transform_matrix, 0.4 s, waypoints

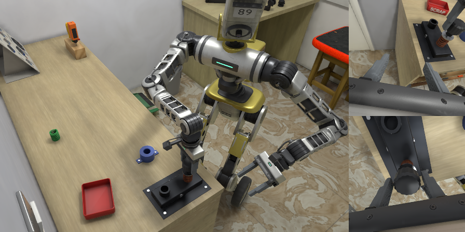R 472 66 124, 0 0 -100, -42 -91 0, 59. L 428 278 126, 64 -51 -58, -62 -78 0, 72. Base. Camera 1056 386 961, -62 -41 -67, -56 83 1
right matrix: 0.907 -0.421 -0.003 0.472 -0.421 -0.907 0.003 0.066 -0.004 -0.001 -1.000 0.124; gripper: 0.059
left matrix: 0.453 -0.625 0.637 0.428 -0.364 -0.781 -0.507 0.278 0.814 -0.003 -0.581 0.126; gripper: 0.072
base: 0.000 0.000 0.000

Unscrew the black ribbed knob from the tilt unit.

right matrix: 0.237 -0.972 -0.005 0.472 -0.972 -0.237 -0.002 0.066 0.001 0.005 -1.000 0.124
left matrix: 0.453 -0.624 0.637 0.428 -0.364 -0.781 -0.507 0.278 0.814 -0.002 -0.581 0.126
